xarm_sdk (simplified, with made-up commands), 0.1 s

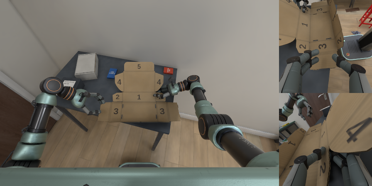R 553 -100 816, -11 93 -35, 95 -1 -31, 0, tips 0 -7 144, 12 15 146, -12 3 144. L 434 211 876, 3 -62 -79, -98 14 -14, 33, tips 0 26 146, 12 -25 146, -12 -25 146. Base. Head 0 55. Camera 125 0 1444, 57 0 -82, 0 -100 0
right.set_servo_cartesian([553.2, -100.1, 816.0, -138.2, -62.0, 51.1])
right.set_gripper_position(0)
right.move_thumb(0.0, -6.7, 143.8)
right.move_index(11.5, 15.1, 145.8)
right.move_middle(-11.5, 3.2, 144.2)
left.set_servo_cartesian([433.5, 211.0, 876.0, -169.8, -36.9, -104.3])
left.set_gripper_position(225)
left.move_thumb(0.0, 25.7, 145.6)
left.move_index(11.5, -24.5, 146.5)
left.move_middle(-11.5, -24.9, 146.4)
base.move(0.0, 0.0, 0.0)
head.move(-0.1, 55.0)

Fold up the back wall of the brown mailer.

right.set_servo_cartesian([552.5, -100.8, 815.7, -138.6, -62.1, 51.5])
right.move_thumb(0.0, 18.1, 128.4)
right.move_index(11.5, -7.5, 135.3)
right.move_middle(-11.5, -13.2, 134.8)
left.set_servo_cartesian([433.7, 211.0, 876.0, -169.8, -36.8, -104.3])
left.set_gripper_position(226)
left.move_thumb(0.0, 25.4, 145.8)
left.move_index(11.5, -24.4, 146.2)
left.move_middle(-11.5, -24.6, 146.2)
base.move(0.0, 0.2, 0.0)
head.move(0.0, 55.0)
